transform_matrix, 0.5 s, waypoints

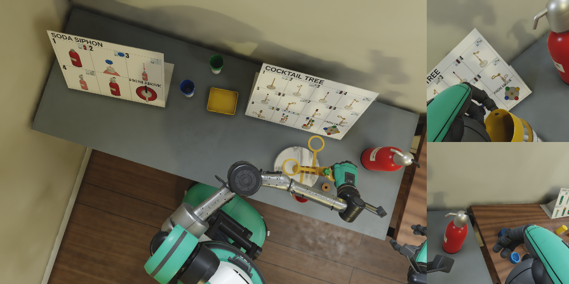R 461 -301 453, 8 16 -98, 90 -43 1, 58, tips 15 11 124, 24 83 125, 6 84 125, -10 40 66, -21 39 59. L 535 -116 238, -1 2 -100, -94 -34 1, 34, tips 16 -13 124, 15 -80 125, 7 -45 63, -10 -43 56, -22 -42 50. Base. Camera 293 271 1414, 5 3 -100, 61 -79 1
right matrix: 0.418 0.905 0.083 0.461 0.890 -0.426 0.163 -0.301 0.182 0.006 -0.983 0.453; gripper: 0.058; thumb: 0.015 0.011 0.124; index: 0.024 0.083 0.125; middle: 0.006 0.084 0.125; ring: -0.010 0.040 0.066; little: -0.021 0.039 0.059
left matrix: 0.335 -0.942 -0.014 0.535 -0.942 -0.335 0.019 -0.116 -0.023 0.007 -1.000 0.238; gripper: 0.034; thumb: 0.016 -0.013 0.124; index: 0.015 -0.080 0.125; middle: 0.007 -0.045 0.063; ring: -0.010 -0.043 0.056; little: -0.022 -0.042 0.050
base: 0.000 0.000 0.000

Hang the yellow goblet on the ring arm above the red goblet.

right matrix: 0.418 0.905 0.082 0.461 0.890 -0.426 0.163 -0.301 0.182 0.005 -0.983 0.452; index: 0.024 0.084 0.125; little: -0.022 0.039 0.060
left matrix: 0.336 -0.942 -0.012 0.534 -0.942 -0.336 0.018 -0.116 -0.022 0.006 -1.000 0.220; gripper: 0.019; thumb: 0.016 -0.024 0.123; index: 0.016 -0.070 0.124; little: -0.021 -0.042 0.050
